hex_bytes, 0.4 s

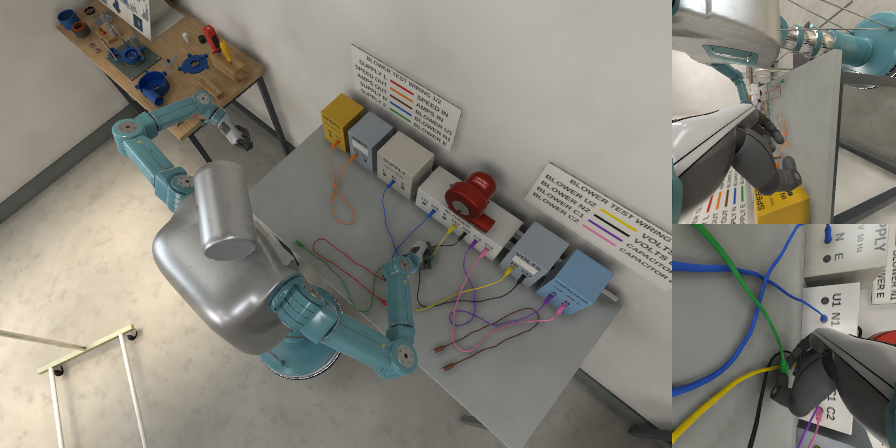R 195 1355 460, 63 77 -13, 20 0 98, 1, tips 18 37 105, 18 62 107, 7 43 71. L -451 1219 918, 60 77 23, -36 0 93, 13, tips 17 -27 107, 17 -67 108, 7 -44 74. Base. Camera 1358, -10 91 41, 99 11 0

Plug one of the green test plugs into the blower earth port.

800800800800800800FFF8008008008008008008018017CE800800800800800800DCA800800800800800800800800800800800800
